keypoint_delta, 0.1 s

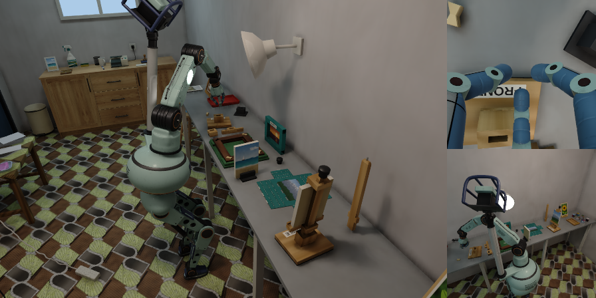R -55 740 1955, 13 95 27, 95 -4 -31, 24, tips 0 -20 147, 17 10 147, -17 10 147. Base. Camera 1655, -2 49 87, 100 4 0

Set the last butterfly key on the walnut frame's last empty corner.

R466512543483506480487510466t500501500i499500500m500501500 B500500500
